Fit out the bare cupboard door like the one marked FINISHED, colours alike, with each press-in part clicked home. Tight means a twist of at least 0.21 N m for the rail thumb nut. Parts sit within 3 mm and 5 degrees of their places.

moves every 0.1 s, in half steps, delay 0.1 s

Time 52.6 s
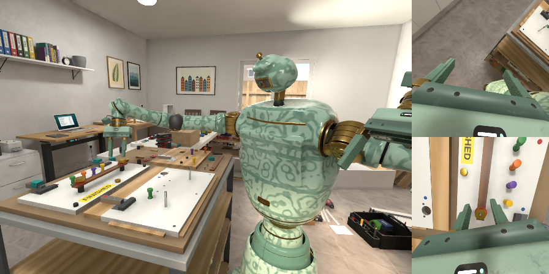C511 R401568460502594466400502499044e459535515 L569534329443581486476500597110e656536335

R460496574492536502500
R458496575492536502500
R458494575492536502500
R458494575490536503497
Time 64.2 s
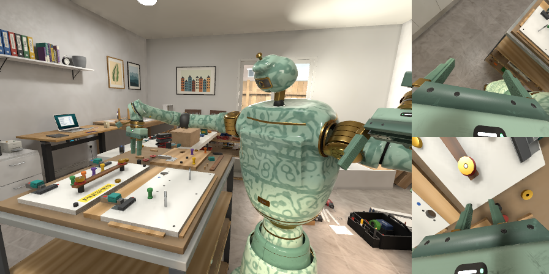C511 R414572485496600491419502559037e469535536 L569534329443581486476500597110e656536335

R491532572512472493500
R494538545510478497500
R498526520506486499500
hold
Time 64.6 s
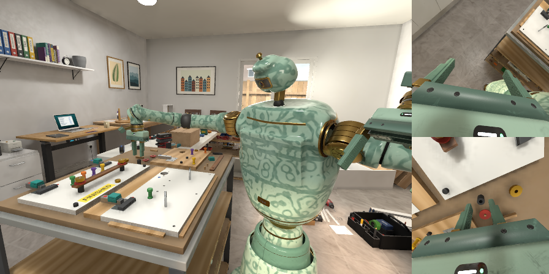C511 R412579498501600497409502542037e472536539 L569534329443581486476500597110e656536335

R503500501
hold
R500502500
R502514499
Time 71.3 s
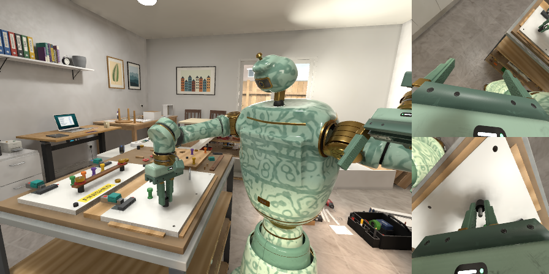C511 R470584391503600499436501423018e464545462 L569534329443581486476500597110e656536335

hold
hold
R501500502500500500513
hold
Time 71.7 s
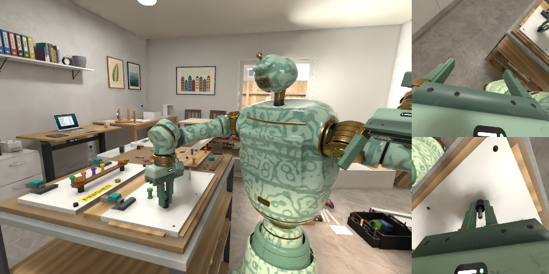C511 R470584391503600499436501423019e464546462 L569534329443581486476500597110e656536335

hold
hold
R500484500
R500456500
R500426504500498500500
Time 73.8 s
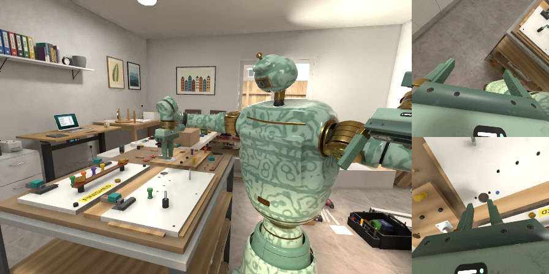C511 R458568462502600498458499409031e465534530 L569534329443581486476500597110e656536335

R483516611502490499500
R483514611502488499500
R485514610502488499500
R485514610501490502500
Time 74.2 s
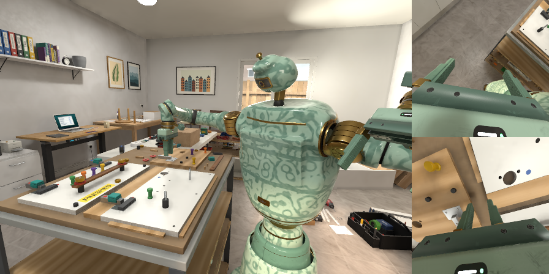C511 R454571485502600498465498406031e481531550 L569534329443581486476500597110e656536335

R485516610501490502500
R487516598500490500500
R489516578500492500500
R492512551
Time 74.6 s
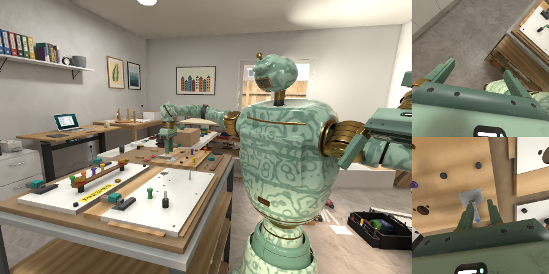C511 R450575506500600498472498404031e497524561 L569534329443581486476500597110e656536335

R497506523
hold
R502500499502498499500
hold
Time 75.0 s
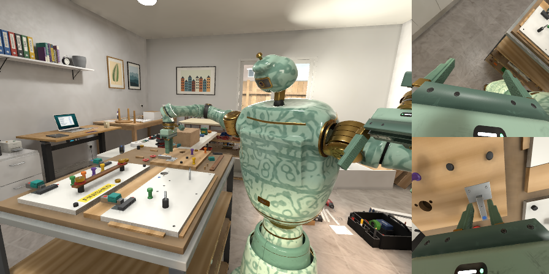C511 R449576511500600498473498404031e501523563 L569534329443581486476500597110e656536335

R500498500500500500500
R500506500
R500522500
R502534499
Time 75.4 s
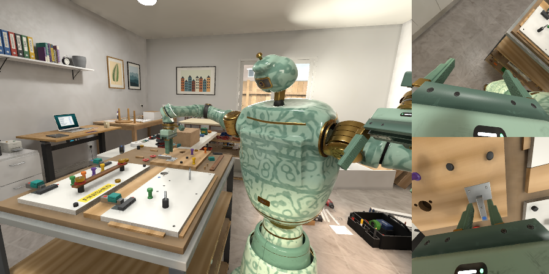C511 R449577511500600498473499404031e501523563 L569534329443581486476500597110e656536335

R500536500
R500528500
R500518500
hold
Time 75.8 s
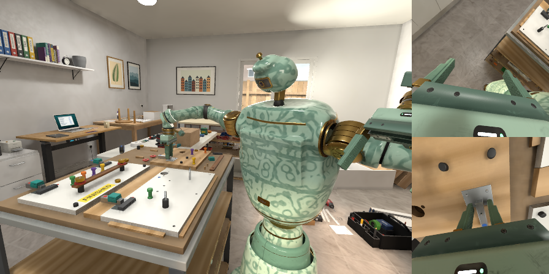C511 R449584511500600499473499404031e501524563 L569534329443581486476500597110e656536335

R501502502
hold
R500500500501502502469
hold
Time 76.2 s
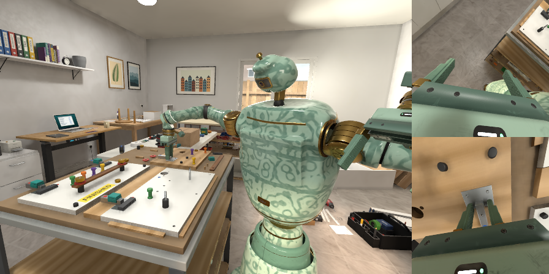C511 R449585511500600499473499404031e501524563 L569534329443581486476500597110e656536335

R502498499500500500500
hold
hold
hold
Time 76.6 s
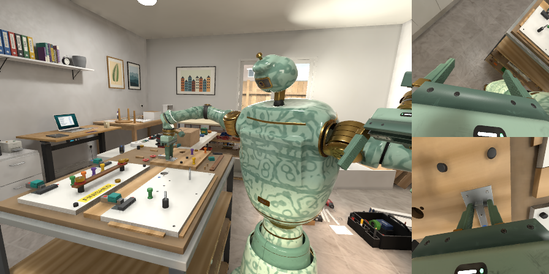C511 R449585511500600499473499404030e501524563 L569534329443581486476500597110e656536335

R500500500
hold
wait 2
R500472500
R500446493
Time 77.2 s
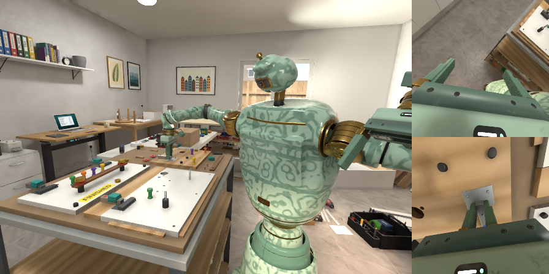C511 R449584511500600499473499404017e501524563 L569534329443581486476500597110e656536335

R502440467
R502454435
R500476408
R500494392
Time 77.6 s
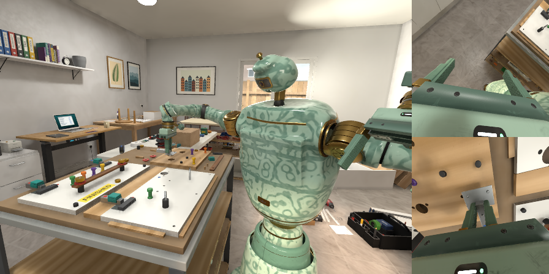C511 R450574502500600499473499404017e496524561 L569534329443581486476500597110e656536335

R500504384
R502506383
R502508383e418544413
R501510389
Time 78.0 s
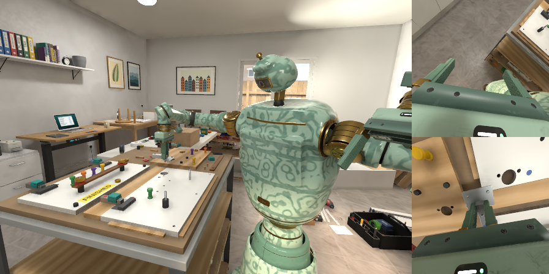C511 R451575478502600499473499404017e478534547 L569534329443581486476500597110e656536335

R500516408
R502522435
R502516467
hold
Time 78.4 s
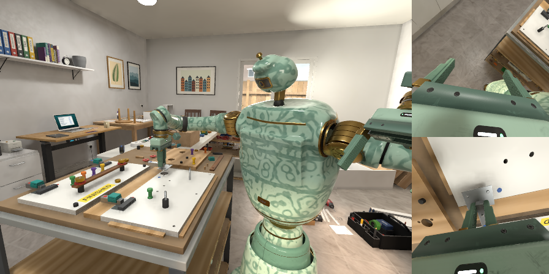C511 R451578460502600499473499404017e467539531 L569534329443581486476500597110e656536335

hold
hold
R501506502
R501514502498502501500
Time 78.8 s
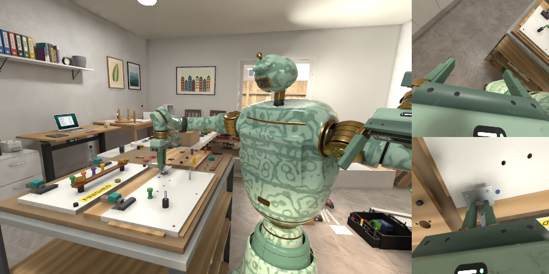C511 R451579460502600498472499404017e466540530 L569534329443581486476500597110e656536335

R501516502
R499512503
R501510502
R500510500
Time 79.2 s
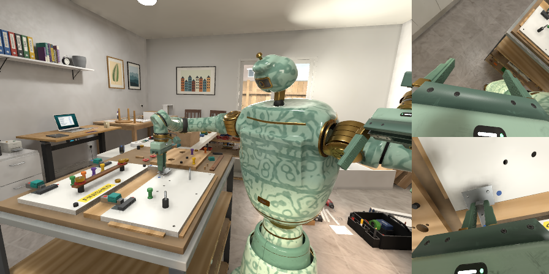C511 R451582460501600498472498404017e467541531 L569534329443581486476500597110e656536335

hold
hold
hold
R501510502
R501522502
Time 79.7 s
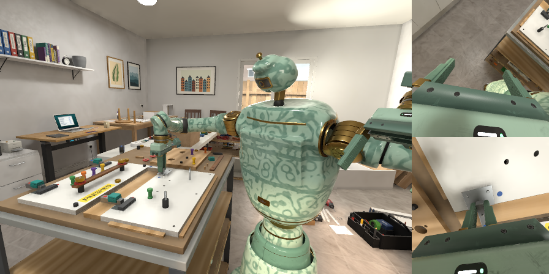C511 R451583460501600498472498404017e467542531 L569534329443581486476500597110e656536335

R500528500
R500532500
R500532500
hold
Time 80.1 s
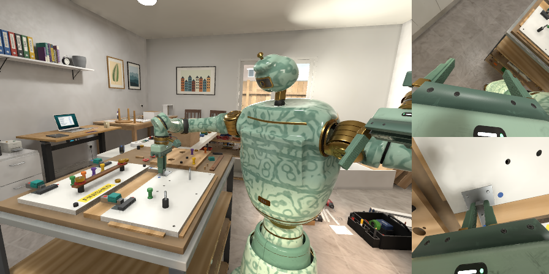C511 R451585460500600497472498404017e467543531 L570534329443581486476500597110e656536335

hold
hold
R501512502
R501498502
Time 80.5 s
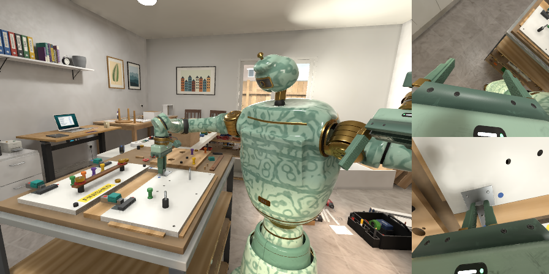C511 R451585460500600498472498404017e467543531 L570534329443581486476500597110e656536335

R500494500
hold
hold
hold
R503494501499500498510
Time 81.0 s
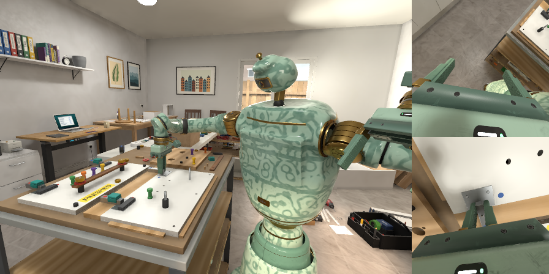C511 R451585460501600498472498404017e467543531 L569534329443581486476500597110e656536335

hold
hold
hold
R500498500
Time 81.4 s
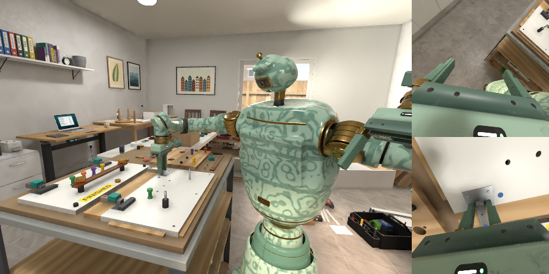C511 R451585460501600497472498404027e467542532 L569534329443581486476500597110e656536335

R499476503500502500500
R495452507501504502500
R483448531503508505500
R469458555503510510500
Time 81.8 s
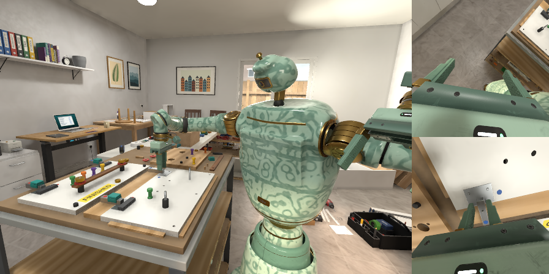C511 R451580461501600498471498404027e467540532 L569534329443581486476500597110e656536335

R455476579504514511500
R447492593504516511503
R446502598507516512500
R447504597507516512500
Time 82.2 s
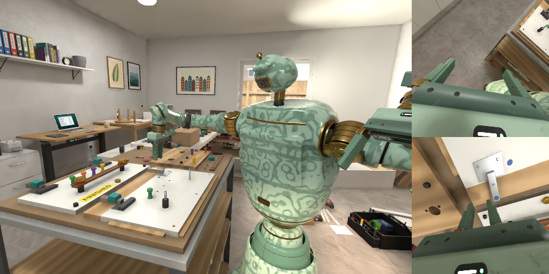C511 R442574475493600501462498407030e473536541 L569534329443581486476500597110e656536335

R446504598507516512500
R446504598507516512500
R446502598507516512500
R447504597507516512504
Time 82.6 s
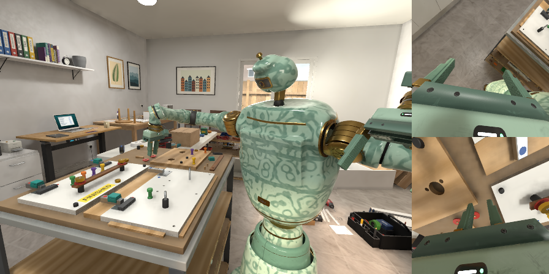C511 R430575496485599506452498412030e481532550 L569534329443581486476500597110e656536335

R446504598508516514500
R447504597508514514504
R446502598509516511500
R447502597509516511500
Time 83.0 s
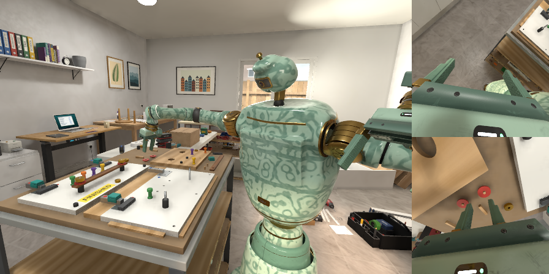C511 R418576516477596513442498418036e487528555 L569534329443581486476500597110e656536335

R447504597509516511500
R447504600509516511500
R447504597510516510500
R446504595510516510500
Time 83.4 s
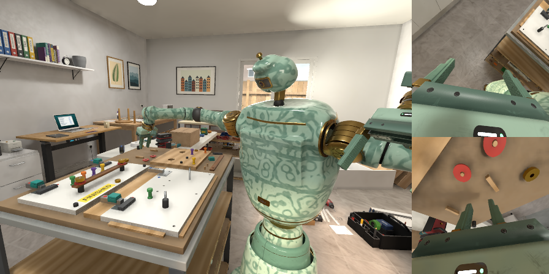C511 R406577536473594522433498425036e488528555 L569534329443581486476500597110e656536335

R446504595510516510500
R447502597510516510500
R446502595510516510500
R447502593510514510500
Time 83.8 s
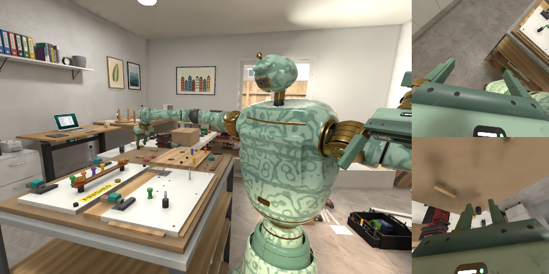C511 R395578557470590532425499434036e483531552 L569534329443581486476500597110e656536335

R454502577510512510500
R467502558508510507500
R482502529505506504500
hold
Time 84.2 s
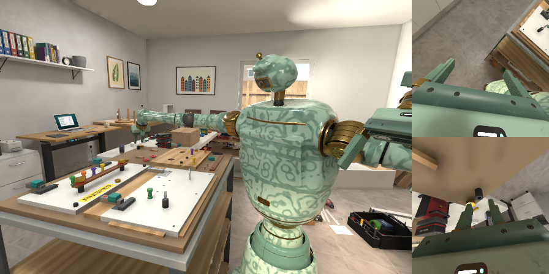C511 R386579574469586540419498441036e475536544 L569534329443581486476500597110e656536335

hold
hold
hold
hold
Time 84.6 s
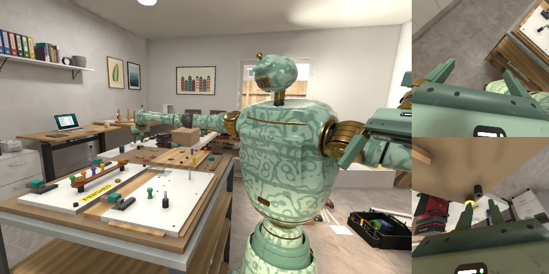C511 R385579575468585541419498442036e474536543 L569534329443581486476500597110e656536335

hold
R499498498
hold
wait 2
R502516499
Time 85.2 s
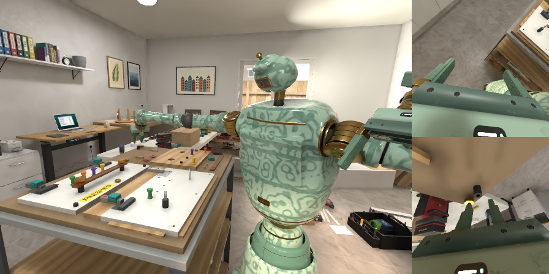C511 R385579575468585541419498442036e474536543 L569534329443581486476500597110e656536335

R504534500
R503540501
R501536502
R500526500
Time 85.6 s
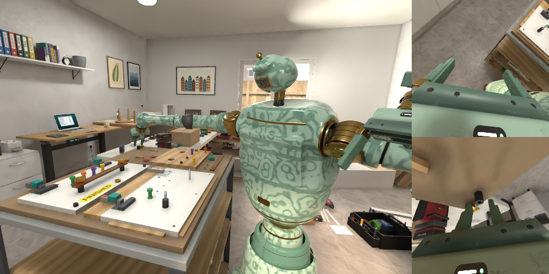C511 R385585575468585541419498442036e475538543 L569534329443581486476500597110e656536335

R502514499
hold
hold
hold
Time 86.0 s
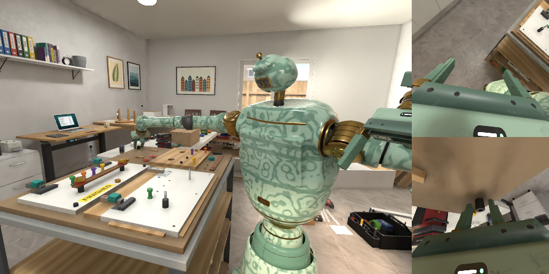C511 R385589575468585541419498442036e475539543 L569534329443581486476500597110e656536335

R500498500500500500464
hold
hold
hold
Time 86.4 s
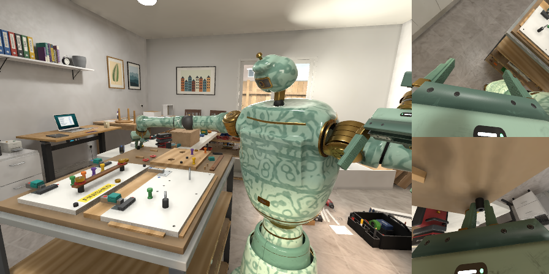C511 R385589575468585541419498442018e475539543 L569534329443581486476500597110e656536335

hold
hold
hold
R501500502
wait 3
R501500502
Re498490501
R504502502
Re500486504
R503504501
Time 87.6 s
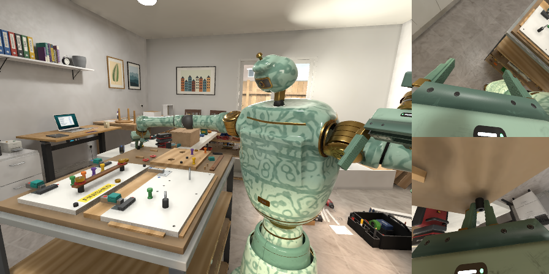C511 R385588575468585542419498442018e475537544 L569534329443581486476500597110e656536335

Re497488499
R503506501
R504508502e496488500
Re496488500
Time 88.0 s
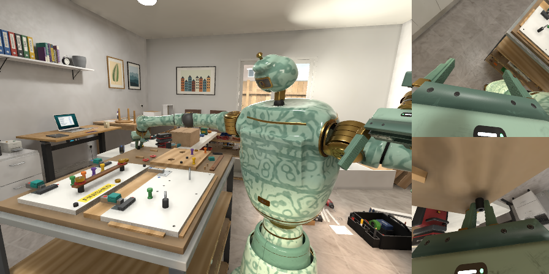C511 R385588575467585542419498442018e475535544 L569534329443581486476500597110e656536335

R504510502498502497500
Re497492495
R505512501
Re497488499
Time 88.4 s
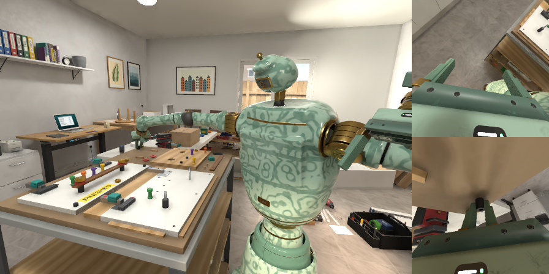C511 R385587575467585542419498442018e475533543 L569534329443581486476500597110e656536335

R505514501498500497500
Re494486497
R505516501
Re493488495
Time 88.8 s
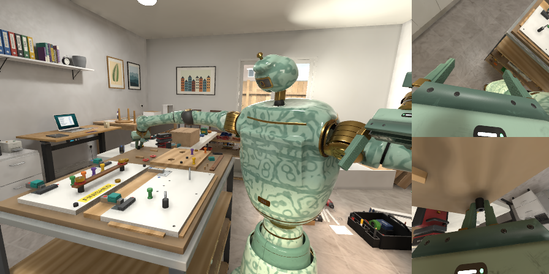C511 R385587575467584542419497442018e474530543 L570534329443581486476500597110e656536335

hold
hold
hold
R506486499
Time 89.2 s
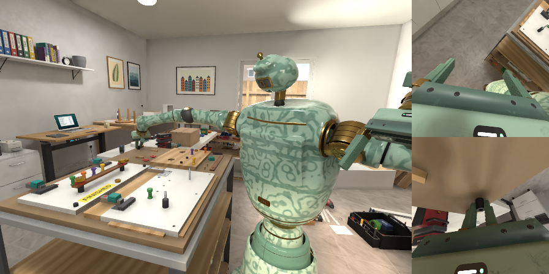C511 R385586575467584542419497442018e474528542 L570534329443581486476500597110e656536335

R509454492498498497500
R514420471499496498500e528500528
R524408449500496500500
R534422427501496502500
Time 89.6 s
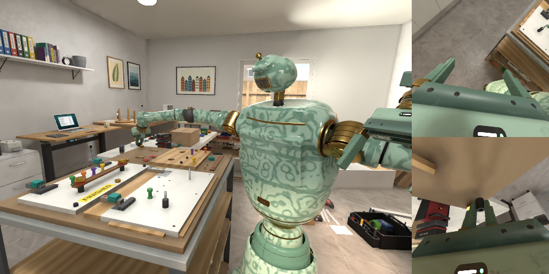C511 R387578573468585541420498441018e477528546 L569534329443581486476500597110e656536335

R543446411501496502500
R550470402502496499500
R552484398502496499500
R556494396499496498500
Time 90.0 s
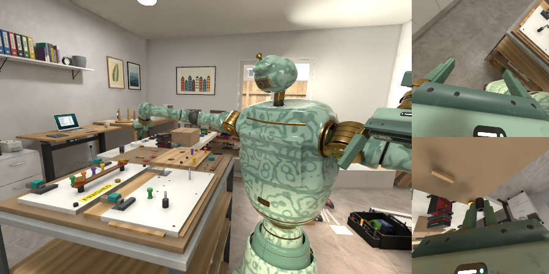C511 R395566556465585541421498438018e484533553 L569534329443581486476500597110e656537335

R557498398499496498500
R556498396499496498500
R555498395499496498500
R555500395499496498500
